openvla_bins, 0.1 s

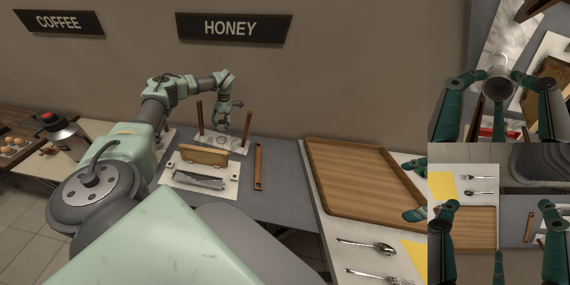R 435 113 273, 0 68 73, -75 -48 45, 142, tips 0 -82 147, 71 41 147, -71 41 147. L 47 -105 791, 0 69 73, 55 61 -57, 50, tips 0 33 147, 29 -16 148, -28 -16 148. Base. Head 41 47. Camera 676, 0 -68 -73

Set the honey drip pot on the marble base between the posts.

128 128 128 128 128 128 255 128 128 128 128 128 128 128 128 128 128 137 138 128 128 128 62 128 128 128 128 128 128 128 128 128 128 128 128 128 128
